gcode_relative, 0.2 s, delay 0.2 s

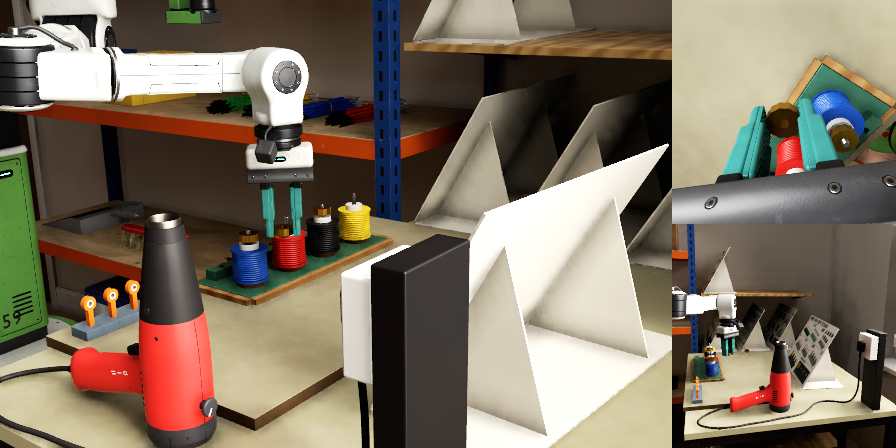R 793 -8 130, 0 0 -100, -76 -65 0, 28. Base. Camera 1597 -908 484, -59 76 -28, 79 61 -3

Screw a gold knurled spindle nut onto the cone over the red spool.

G91 G1 X-15.3 Y18.8 Z2.0 A-0.1 B-0.1 C20.2 S0.0
